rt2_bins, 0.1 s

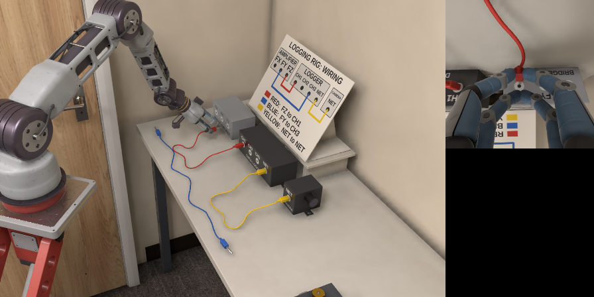R 875 -257 65, 46 -51 -73, 74 67 1, 8, tips 18 -12 146, 18 11 146, -18 6 146, -18 -4 146. Base. Camera -672 -779 1098, 78 24 -57, 30 -96 0

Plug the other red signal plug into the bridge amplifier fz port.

0 130 126 128 128 128 128 255 128 128 128 128 128 128 128 128 128 128 128 128 128 128 128
